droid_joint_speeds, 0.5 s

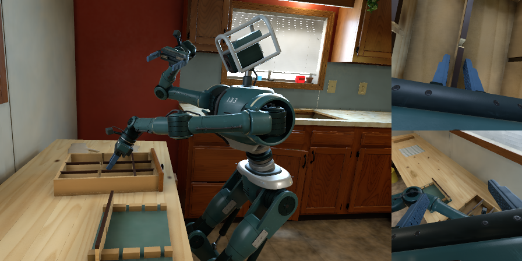R joints 94 45 -30 130 -96 85 29, 366 -99 1259, 70 63 -33, 71 -66 24, 110. L joints 84 -13 -100 59 -121 69 76, 563 -144 823, 52 -4 -85, -8 -100 0, 26. Torso joints 314. Base. Camera 612 1033 1250, -33 -92 -22, -94 32 6

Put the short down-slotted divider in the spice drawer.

[0.00, 0.00, 0.00, 0.00, 0.00, 0.00, 0.00, 0.00, 0.04, 0.01, 0.03, 0.03, 0.03, 0.04, -0.01, 0.67, 0.000, 0.000, 0.000, 0.000]
